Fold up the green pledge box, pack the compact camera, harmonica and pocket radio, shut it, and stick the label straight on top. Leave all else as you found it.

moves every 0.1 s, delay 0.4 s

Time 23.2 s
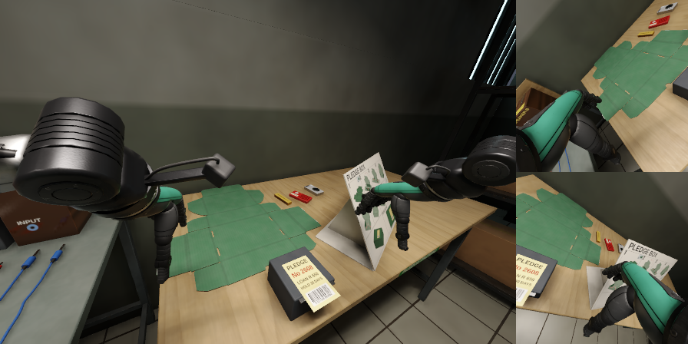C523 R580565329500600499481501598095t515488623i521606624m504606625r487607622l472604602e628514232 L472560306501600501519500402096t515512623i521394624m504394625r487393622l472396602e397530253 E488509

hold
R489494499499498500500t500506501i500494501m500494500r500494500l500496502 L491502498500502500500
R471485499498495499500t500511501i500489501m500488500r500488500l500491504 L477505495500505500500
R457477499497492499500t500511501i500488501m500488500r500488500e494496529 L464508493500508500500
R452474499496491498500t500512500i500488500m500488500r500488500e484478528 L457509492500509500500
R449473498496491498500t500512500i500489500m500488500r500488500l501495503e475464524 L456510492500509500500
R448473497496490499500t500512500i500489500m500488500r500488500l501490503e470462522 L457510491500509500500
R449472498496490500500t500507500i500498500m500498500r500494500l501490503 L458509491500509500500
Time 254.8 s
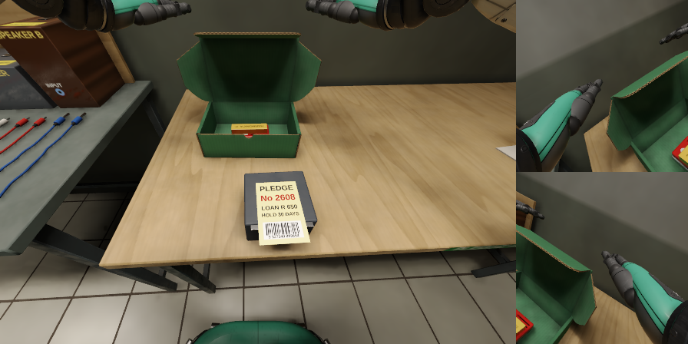C550 R540529365467586539477453585029t556604574i527643597m505654602r482645598l460622585e615526264 L461530365533586539477548415030t556396575i527356597m504347602r483355598l460377585e391516257 E500530

L500499499
hold
R500500500
hold
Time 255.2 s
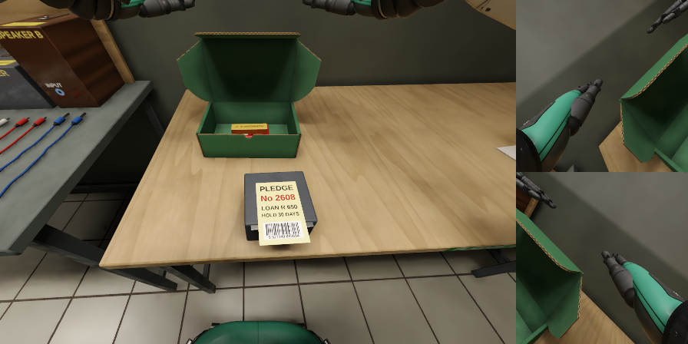C550 R542527372479585548466447578029t556604574i527643597m505654602r482645598l460622585e612525267 L459527373522585548466553422030t556396575i527356597m504347602r483355598l460377585e394514261 E500530

R501500500
hold
hold
hold
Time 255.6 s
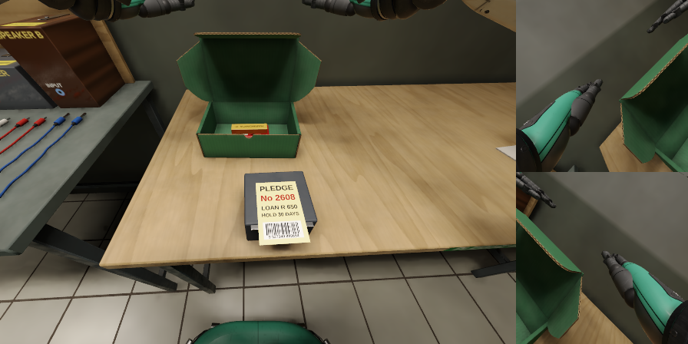C550 R542527372479585549466447578029t556604574i527643597m505654602r482645598l460622585e612525267 L459527373522585549466553423030t556396575i527356597m504347602r483355598l460377585e394515261 E500530

Lt503502501i500502502
Lt518519511i498510510m500506506r500502502
Lt521548530i497518516m500521516r502511510l502503504
Lt500575543i495531522m500530519r503521517l505509510
Lt457590539i496524515m500538515r504525517l509516515
Lt441573522i498519510m500527508r503524513l509515513
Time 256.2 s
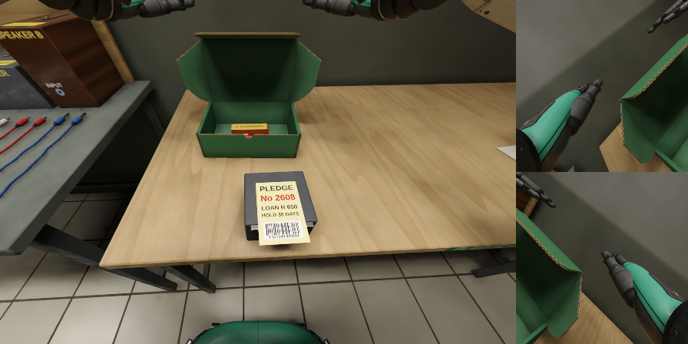C550 R542527372479585549466447578029t556604574i527643597m505654602r482645598l460622585e612525267 L459527373522585549466553423030t556397575i526357598m504347602r483355598l460377585e394515261 E500530

Lt457543505r502517507l506509507
Lt478522496r501510504l503504503
Lt491508497
Lt495503499
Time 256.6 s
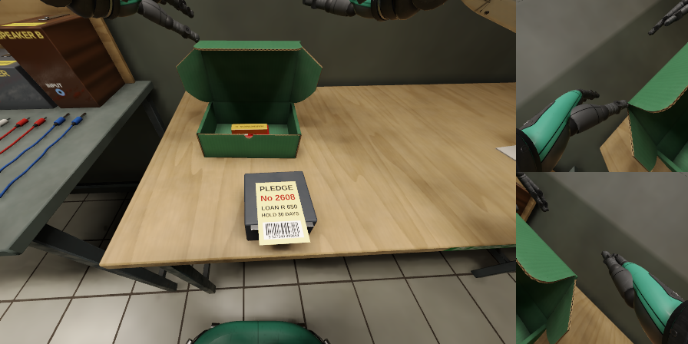C550 R542527373479585549466447578029t556604574i527643597m505654602r482645598l460622585e612525267 L459526373522585549466553423069t563466619i522385620m504379622r486375614l466386595e394515261 E500530

Rt503498501i500498502
Rt519481512i498491510m500494505r501498502
Rt521452530i497482517m499479516r502491509l502498504
Rt499424544i496474520m499463520r503480516l505493509
